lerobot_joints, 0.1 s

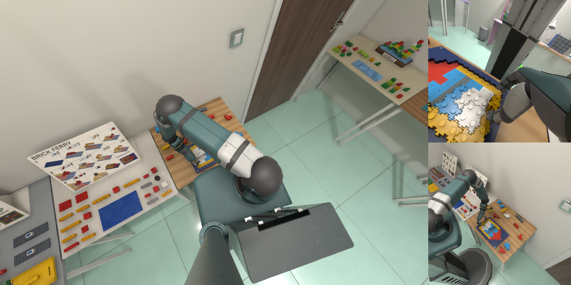R joints -37 78 86 56 -154, 348 184 53, 8 -27 -96, -96 -29 0, 54, tips 12 12 124, 21 81 125, 4 81 125. Torso joints 825. Base. Camera -2 157 994, 40 -11 -91, -27 -96 0
{"j1.pos": -37.3, "j2.pos": 78.4, "j3.pos": 85.8, "j4.pos": 55.9, "j5.pos": -154.3, "grip.pos": 56, "thumb_x.pos": 12.1, "thumb_y.pos": 12.0, "thumb_z.pos": 123.8, "index_x.pos": 21.1, "index_y.pos": 81.1, "index_z.pos": 125.4, "middle_x.pos": 3.9, "middle_y.pos": 81.3, "middle_z.pos": 125.5, "t1.pos": 824.8, "forward.pos": 0.0, "left.pos": 0.0, "turn_left.pos": 0.0}

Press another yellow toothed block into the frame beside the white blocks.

{"j1.pos": -37.7, "j2.pos": 76.2, "j3.pos": 87.8, "j4.pos": 56.4, "j5.pos": -151.9, "grip.pos": 56, "thumb_x.pos": 15.1, "thumb_y.pos": 12.1, "thumb_z.pos": 124.8, "index_x.pos": 21.0, "index_y.pos": 81.4, "index_z.pos": 125.4, "middle_x.pos": 3.9, "middle_y.pos": 81.6, "middle_z.pos": 125.5, "t1.pos": 824.8, "forward.pos": 0.1, "left.pos": 0.0, "turn_left.pos": 0.0}
